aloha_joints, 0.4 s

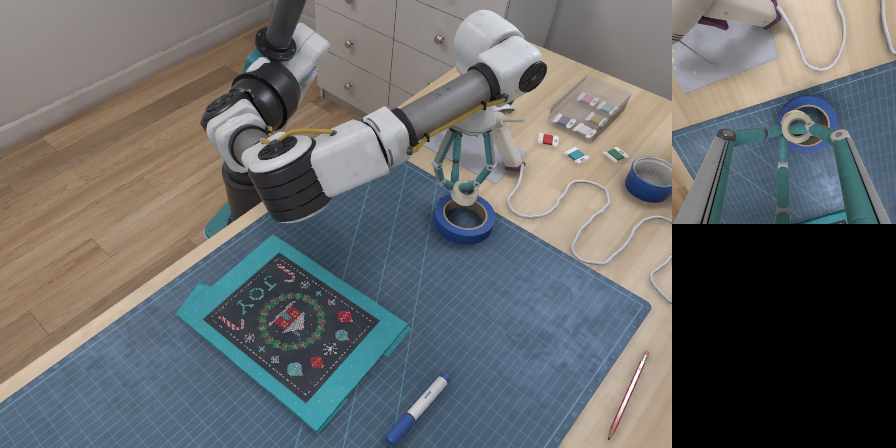R joints -34 141 84 94 -64 102 -60, 573 -116 68, 0 0 -100, 45 -89 0, 8, tips 0 -9 199, 11 8 200, -8 3 198. Torso joints 87. Base. Camera 730 -891 806, -31 59 -75, 88 47 0
[-0.597, 2.459, 1.460, 1.648, -1.118, 1.784, -1.052, 0.05, 0.000, -0.009, 0.199, 0.011, 0.008, 0.200, -0.008, 0.003, 0.198, 0.087, 0.000, 0.000, 0.000]

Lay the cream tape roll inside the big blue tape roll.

[-0.597, 2.458, 1.461, 1.649, -1.118, 1.784, -1.052, 0.00, 0.000, -0.005, 0.198, 0.003, 0.002, 0.197, -0.003, 0.002, 0.197, 0.087, 0.014, 0.002, 0.010]
